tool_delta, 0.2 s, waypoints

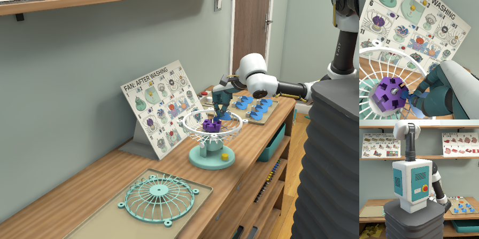R 133 458 1073, -6 100 7, -61 -9 79, 0, tips 15 41 124, 16 54 125, 6 45 62, -10 43 56, -22 42 51. Base. Camera 627, -1 41 91, 100 2 0

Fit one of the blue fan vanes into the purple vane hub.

R500500503501500501500t501511496i502489496m500500500r500500500l501499501 B501500500
